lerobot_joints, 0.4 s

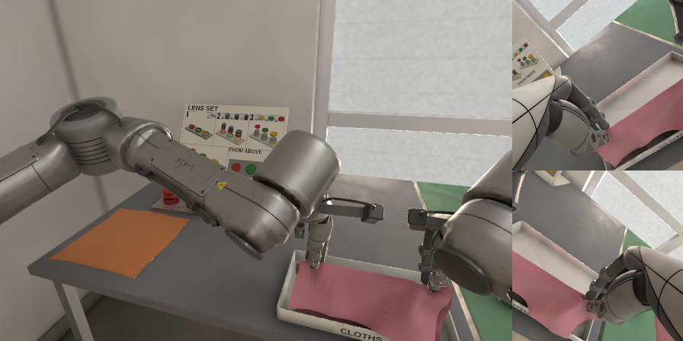R joints 53 96 -39 132 77 -67 52, 557 -375 999, 0 0 -100, 100 9 -1, 0, tips 17 43 134, 26 57 135, 7 57 135, -11 46 62. L joints 108 16 -76 104 71 -97 113, 541 -193 999, 0 0 -100, -100 -8 0, 0, tips 17 -41 134, 25 -55 135, 7 -56 134, -11 -45 62. Torso joints 586. Base. Camera 135 -263 1338, 84 36 -40, 39 -92 -2
{"right_j1.pos": 53.1, "right_j2.pos": 96.1, "right_j3.pos": -39.4, "right_j4.pos": 131.8, "right_j5.pos": 77.0, "right_j6.pos": -67.2, "right_j7.pos": 52.1, "right_grip.pos": 0, "right_thumb_x.pos": 17.4, "right_thumb_y.pos": 43.1, "right_thumb_z.pos": 133.7, "right_index_x.pos": 26.1, "right_index_y.pos": 56.7, "right_index_z.pos": 135.4, "right_middle_x.pos": 7.1, "right_middle_y.pos": 56.8, "right_middle_z.pos": 134.6, "right_ring_x.pos": -10.7, "right_ring_y.pos": 45.8, "right_ring_z.pos": 62.0, "left_j1.pos": 107.7, "left_j2.pos": 16.3, "left_j3.pos": -76.4, "left_j4.pos": 103.7, "left_j5.pos": 71.3, "left_j6.pos": -96.8, "left_j7.pos": 113.2, "left_grip.pos": 0, "left_thumb_x.pos": 17.1, "left_thumb_y.pos": -41.4, "left_thumb_z.pos": 133.6, "left_index_x.pos": 25.3, "left_index_y.pos": -55.3, "left_index_z.pos": 135.0, "left_middle_x.pos": 7.0, "left_middle_y.pos": -55.8, "left_middle_z.pos": 134.4, "left_ring_x.pos": -10.6, "left_ring_y.pos": -45.4, "left_ring_z.pos": 62.1, "t1.pos": 585.8, "forward.pos": 0.0, "left.pos": 0.0, "turn_left.pos": 0.0}

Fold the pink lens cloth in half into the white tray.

{"right_j1.pos": 52.0, "right_j2.pos": 89.0, "right_j3.pos": -42.8, "right_j4.pos": 126.9, "right_j5.pos": 71.6, "right_j6.pos": -68.0, "right_j7.pos": 51.2, "right_grip.pos": 0, "right_thumb_x.pos": 17.4, "right_thumb_y.pos": 49.2, "right_thumb_z.pos": 131.7, "right_index_x.pos": 24.9, "right_index_y.pos": 52.4, "right_index_z.pos": 133.8, "right_middle_x.pos": 6.9, "right_middle_y.pos": 54.5, "right_middle_z.pos": 133.6, "right_ring_x.pos": -10.6, "right_ring_y.pos": 45.4, "right_ring_z.pos": 62.2, "left_j1.pos": 104.1, "left_j2.pos": 15.7, "left_j3.pos": -80.2, "left_j4.pos": 99.8, "left_j5.pos": 67.8, "left_j6.pos": -92.3, "left_j7.pos": 111.1, "left_grip.pos": 0, "left_thumb_x.pos": 17.1, "left_thumb_y.pos": -44.6, "left_thumb_z.pos": 132.2, "left_index_x.pos": 25.0, "left_index_y.pos": -52.8, "left_index_z.pos": 134.1, "left_middle_x.pos": 6.8, "left_middle_y.pos": -53.9, "left_middle_z.pos": 133.5, "left_ring_x.pos": -10.6, "left_ring_y.pos": -45.2, "left_ring_z.pos": 62.4, "t1.pos": 583.8, "forward.pos": 0.0, "left.pos": 0.0, "turn_left.pos": 0.0}
